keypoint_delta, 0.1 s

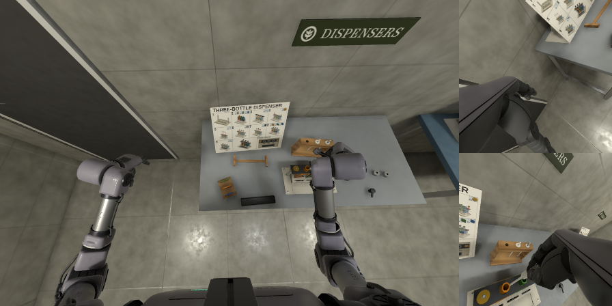R 402 603 215, 4 100 4, 69 -6 73, 1, tips 15 37 124, 21 54 125, 5 53 124, -12 43 56, -28 40 51. L -411 677 166, -22 95 -23, -24 -28 -93, 96, tips 15 12 123, 26 -105 124, 5 -106 125, -16 -106 122, -40 -102 103. Base. Camera 917, 0 93 36, 100 0 0

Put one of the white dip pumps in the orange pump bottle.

R502508500498500503492501497t501506498i500497499m500498499r500500500l500500500 L500500500 B500500500
